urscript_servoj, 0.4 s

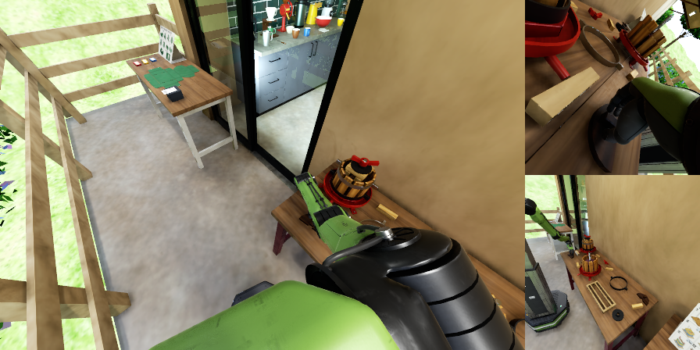R joints 23 20 41 -105 136, 338 -401 32, -15 14 -98, -89 -44 8, 32, tips 14 23 125, 24 70 125, 6 71 125, -10 40 66. Torso joints 875. Base. Head -23 53. Camera 119 -29 843, 56 -24 -80, -39 -92 0
servoj([0.3931, 0.3544, 0.7235, -1.8251, 2.3690])
rq_move(169)
set_thumb([0.014, 0.023, 0.125])
set_index([0.024, 0.070, 0.125])
set_middle([0.006, 0.071, 0.125])
set_ring([-0.010, 0.040, 0.066])
set_torso([0.875])
set_base([0.000, 0.000, 0.0000])
set_head([-0.4003, 0.9193])

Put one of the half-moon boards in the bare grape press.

servoj([0.3928, 0.3545, 0.7231, -1.8193, 2.3709])
rq_move(195)
set_thumb([0.015, 0.029, 0.124])
set_index([0.024, 0.065, 0.125])
set_middle([0.006, 0.066, 0.125])
set_ring([-0.010, 0.040, 0.065])
set_base([0.000, 0.000, 0.0002])
set_head([-0.3989, 0.9197])
